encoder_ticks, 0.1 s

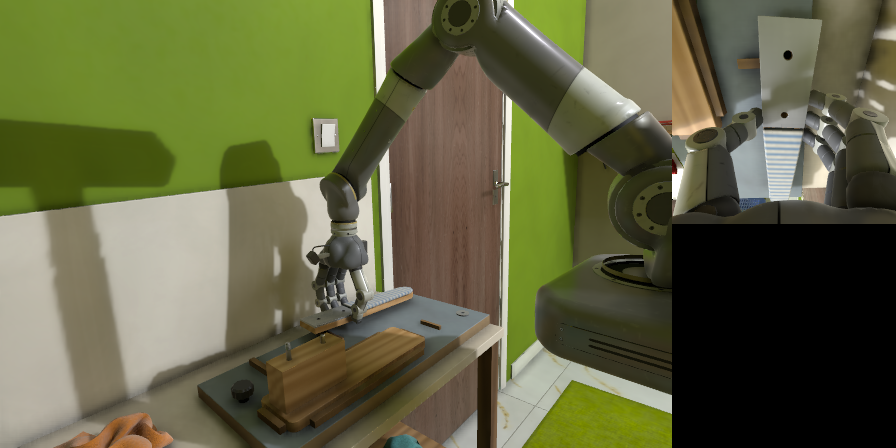R joints -16 36 -4 104 -4 46 -3, 587 138 66, 0 5 -100, 100 -2 0, 52, tips 0 -38 175, 30 37 178, 0 37 178, -30 37 178. Torso joints 717. Camera -69 685 426, 76 -62 -18, -64 -77 -6
1861,2455,2004,3236,1998,2569,2013,52,0,-38,175,30,37,178,0,37,178,-30,37,178,717

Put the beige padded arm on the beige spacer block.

1830,2407,1998,3253,1975,2606,2029,38,0,-15,169,30,24,175,0,23,175,-30,23,175,717
